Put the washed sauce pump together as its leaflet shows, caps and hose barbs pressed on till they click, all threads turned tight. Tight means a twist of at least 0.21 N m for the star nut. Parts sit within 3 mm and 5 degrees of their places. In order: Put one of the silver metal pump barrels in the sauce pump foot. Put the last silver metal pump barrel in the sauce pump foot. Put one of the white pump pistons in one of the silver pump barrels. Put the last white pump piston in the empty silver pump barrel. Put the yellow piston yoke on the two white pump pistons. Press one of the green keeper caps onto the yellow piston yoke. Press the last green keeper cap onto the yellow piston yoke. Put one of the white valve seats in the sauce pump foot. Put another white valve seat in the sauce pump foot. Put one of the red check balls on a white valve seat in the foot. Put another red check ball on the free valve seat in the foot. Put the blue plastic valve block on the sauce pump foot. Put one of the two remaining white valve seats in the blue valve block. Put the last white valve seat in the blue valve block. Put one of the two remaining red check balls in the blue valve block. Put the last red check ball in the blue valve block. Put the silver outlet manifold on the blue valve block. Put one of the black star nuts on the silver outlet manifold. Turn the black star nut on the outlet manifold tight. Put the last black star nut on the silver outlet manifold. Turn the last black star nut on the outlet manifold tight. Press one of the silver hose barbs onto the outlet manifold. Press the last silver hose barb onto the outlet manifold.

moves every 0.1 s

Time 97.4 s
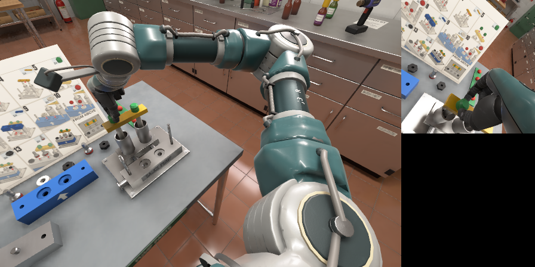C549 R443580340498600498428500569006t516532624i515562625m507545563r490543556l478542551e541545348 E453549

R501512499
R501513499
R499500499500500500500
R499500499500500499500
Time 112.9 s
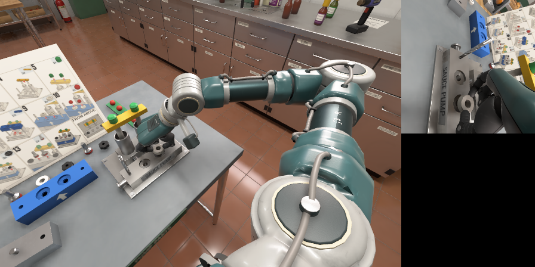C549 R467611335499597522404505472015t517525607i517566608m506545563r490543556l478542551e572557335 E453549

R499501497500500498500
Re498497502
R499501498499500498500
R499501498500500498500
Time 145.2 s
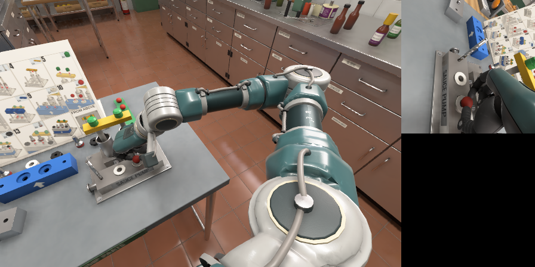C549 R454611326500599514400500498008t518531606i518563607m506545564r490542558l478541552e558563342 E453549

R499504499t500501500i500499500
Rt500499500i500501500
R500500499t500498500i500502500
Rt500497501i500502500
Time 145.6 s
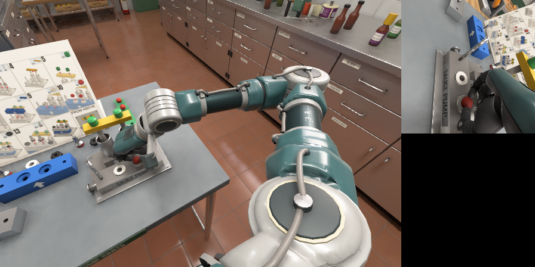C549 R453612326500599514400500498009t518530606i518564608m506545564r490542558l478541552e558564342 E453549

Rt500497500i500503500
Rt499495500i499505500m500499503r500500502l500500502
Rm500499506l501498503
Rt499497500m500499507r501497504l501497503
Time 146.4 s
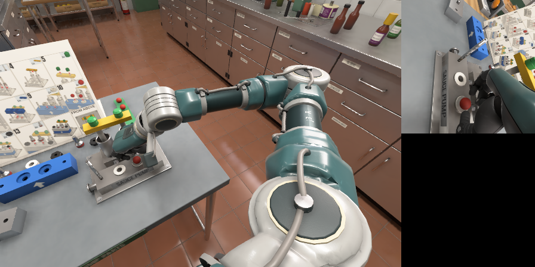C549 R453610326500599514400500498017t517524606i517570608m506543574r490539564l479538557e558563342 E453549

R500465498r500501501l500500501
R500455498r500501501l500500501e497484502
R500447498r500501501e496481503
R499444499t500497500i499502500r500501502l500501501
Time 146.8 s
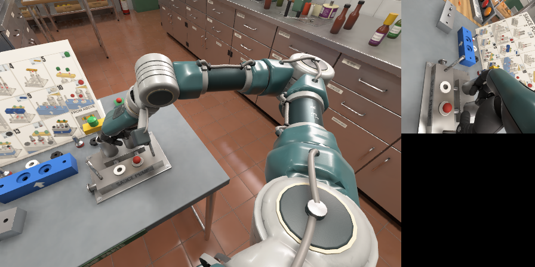C549 R453591326500599514400500498018t517524606i517570608m506543574r491540565l479538558e556558343 E453549

R496447507499501500500
R491456518498502500500
R484474534497504500500i500501500
R479489545497506500500
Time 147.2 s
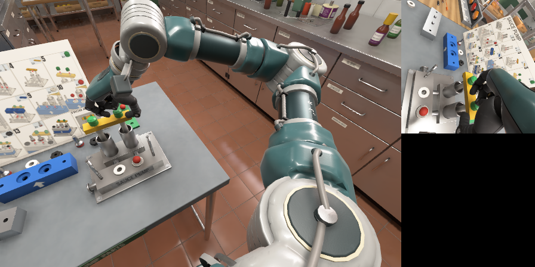C549 R449577337500599511400500502021t517521606i517572608m506543574r490540566l478539559e551553346 E453549

R477498551496507500500
R476500552497507501500
R476500552497507501500e479501505
R476500552497507501500e476499505
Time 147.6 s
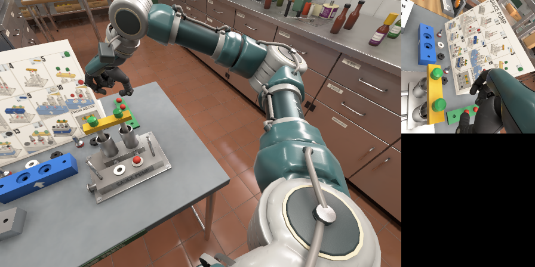C549 R441577355501600506401500511022t517521606i517572608m506543574r490540566l478539559e542554347 E453549

R477500552497507501500e472499505
R477502551497507501500e469501504
R478507549498507501500e468502503
R480517543498507501500e470504502
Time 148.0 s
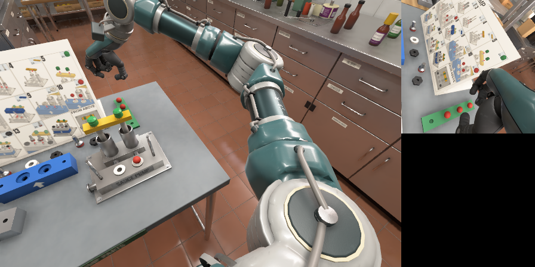C549 R431577376501600501402500520022t517521606i517572608m506543574r490540566l478539559e530554349 E453549

R487534528
R495548511
R500555501501501500500
R501553499
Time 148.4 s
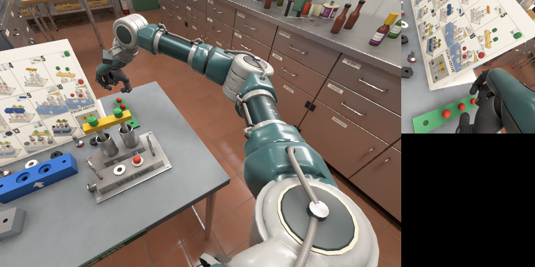C549 R428597383501600500403501524022t517521606i517572608m506543574r490540566l478539559e527560349 E453549

R500546499
R500538499e503513498
R500526499
R500517498
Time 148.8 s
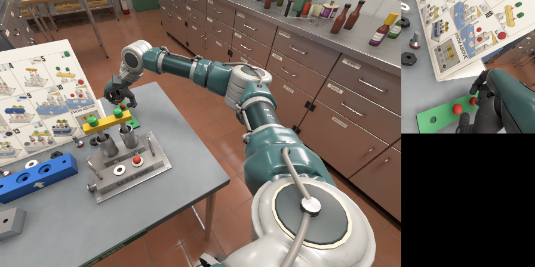C549 R428610384500600500403501524022t517521606i517572608m506543574r490540566l478539559e528566348 E453549

R500509498
hold
hold
hold
R501504500t500502500i500499500
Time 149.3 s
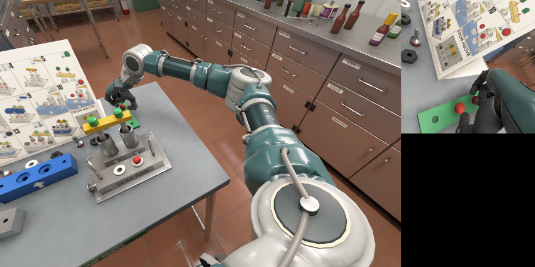C549 R428613383500600500403500524022t517521606i517572608m506543574r490540566l478539559e528567348 E453549

R502510501t500504499i501496499m500500498r500500498l501500499
R502515501t500501500i500499500m500500501r499500500l501500500
R501516500t500503499i500497499m500500499r500500498l500500499
R500514499t500499500i500501500m500500501r500500501l500500501
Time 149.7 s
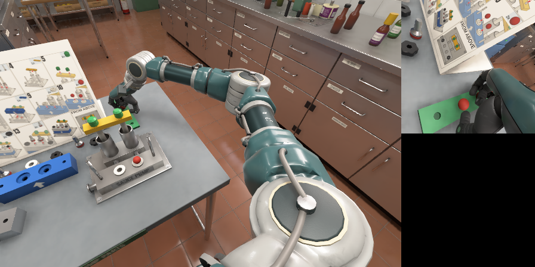C549 R429619384500600500403500524017t517524606i517570607m506543573r490540565l479539558e528570348 E453549

R500511498
R500506498m500500501
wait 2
Rt500502501i500498501
Rt500504501i500496501
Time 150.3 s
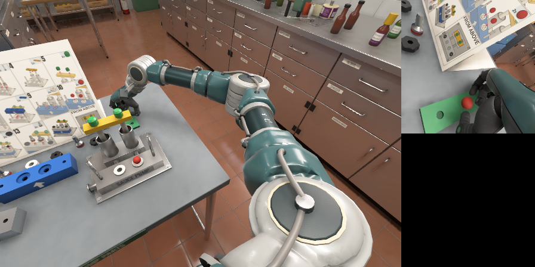C549 R429621384500600500403500524018t517524607i517570608m506543574r490540566l479539559e528571347 E453549

Ri500495500
Rt500504500i500495500
Ri501495500
Ri501495500
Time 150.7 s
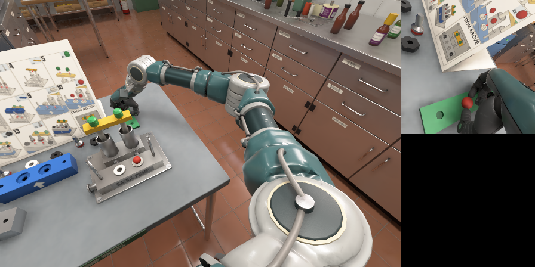C549 R429621384500600500403500524010t517528607i518564608m506543574r490540566l479539559e528571347 E453549

Rt501502500i501495500
Rt501503500i500501500
Rt500504500
Rt500500499i500497499
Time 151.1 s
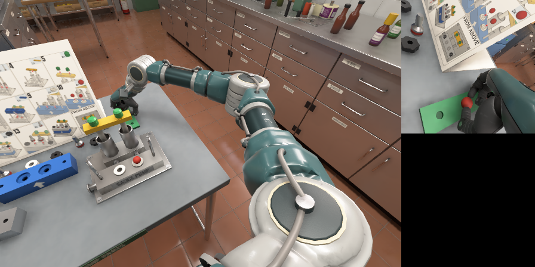C549 R429621384500600500403500524008t517531607i518564608m506543574r490540566l479539560e528571347 E453549

Rt500501498i501493497m500500497r500500497l500500498
hold
R500498498t501503498i501495498m500500497r500500497l501500497
R500490498t500503499m500500497r500500497
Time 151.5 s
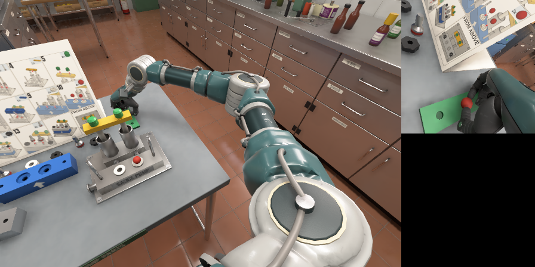C549 R429621384500600500403500524008t518530606i518562608m506543571r490540563l479539557e528571347 E453549

R500478498m500500497r500500497l501501498
R500463499m500500497r500500497l500500498
R500452498
R500444498m500500497r500501497l500500498e498477503
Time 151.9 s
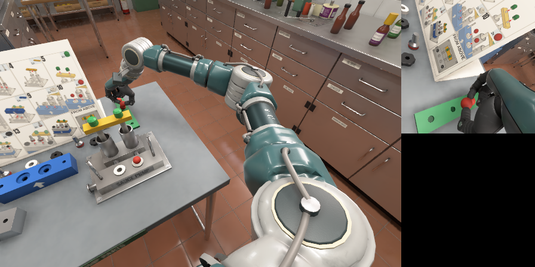C549 R429606384500600500403500524007t518530607i518562608m506543567r490540560l479539555e528567348 E453549

R500441497
R502441492
R503443485500501500500m500501499r499501499l500501499
R506450472500503500500
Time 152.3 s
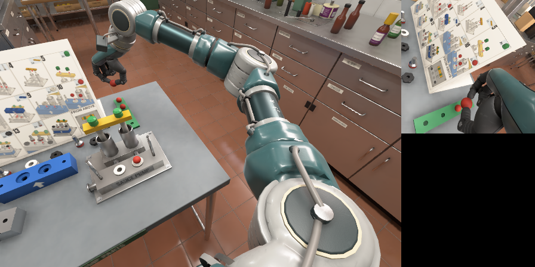C549 R430582381500600500403500525008t518530607i518562608m506544565r490542558l479540553e528557349 E453549

R508459460500504500500
R511474450500505499500e516487499
R512485445500506499500
R512495441500507499500
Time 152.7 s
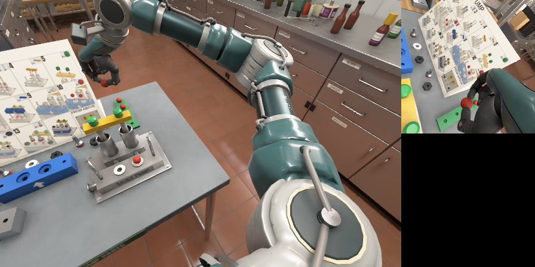C549 R434573361500600501406500533008t518530607i518562608m506544565r490542558l478541553e534552349 E453549

R512499441499507500500
R512501441499507499500
R512502441499506499500
R511507441500506499500
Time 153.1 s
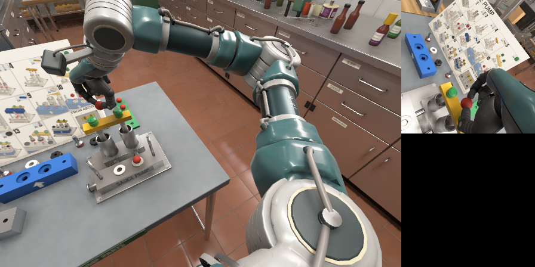C549 R438574340500600500409500541008t518530607i518562608m506544565r490542558l478541553e538551348 E453549

R511515445500506499500
R509530454500505499500e498505501
R507542464499504500500
R504550477499503500500
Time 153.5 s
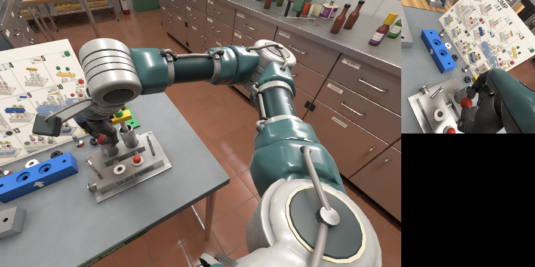C549 R442584322500600501412500547008t518530607i518562608m506544565r490542558l478541553e536553349 E453549

R502552488
R501548496
R501539498
R500528499
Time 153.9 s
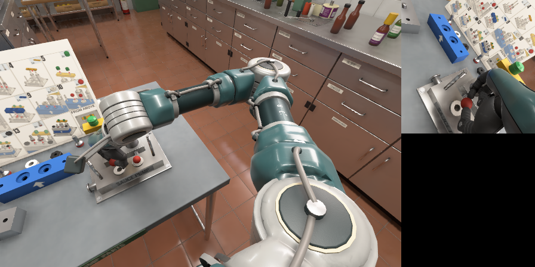C549 R443605319500600500412500548008t518530607i518562608m506544565r490542558l478541553e537562348 E453549

R500519499
R500509499
hold
hold
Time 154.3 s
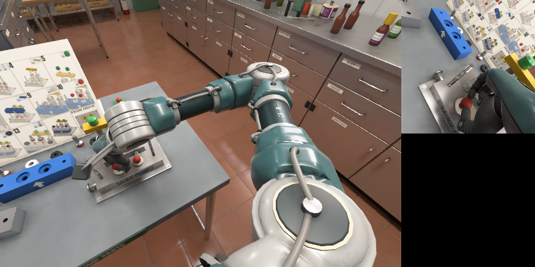C549 R443608319500600500412500548008t518530607i518562608m506544565r490542558l478541553e538564348 E453549

R499503499
R499506500
R499509501e501499499
R500507501501500500500t499502498i500496499e501499499
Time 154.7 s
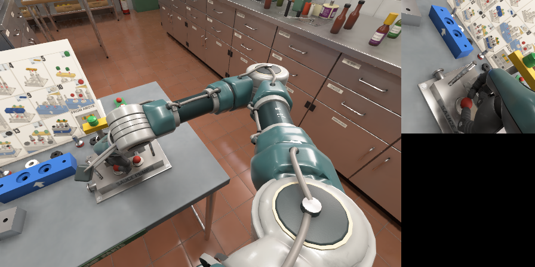C549 R443611319500600499412500548008t518530607i518562608m506544565r490542558l478541553e538565348 E453549

R500504500t500501500i500499500
Rt500499500i500501500
Rt500498500
Rt500497500i500502500
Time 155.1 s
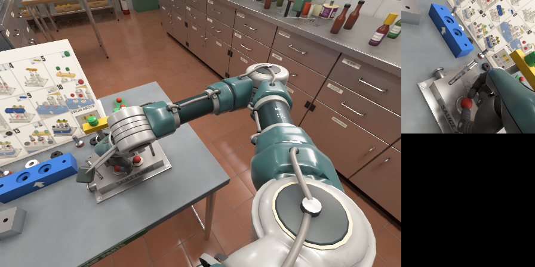C549 R443612320500600500412500548010t517529607i518563608m506544565r490542558l478541553e538565348 E453549

Rt500497501i500503500
Rt499495500i499507499m500500501r500500501l500500501
Rm500499505r500499504l500499504
Ri499504500m500500506
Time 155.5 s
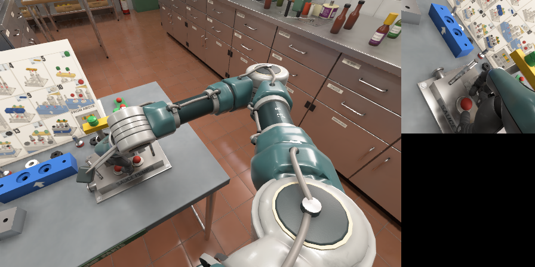C549 R443612320500600500412500548017t517524607i517569607m506544566r490541559l478540554e538565348 E453549

Rt500500499m500500506l500500503
R500498498m500500505r500500502l501500502
R500491498r500500502
R500481498r500500502l500500502
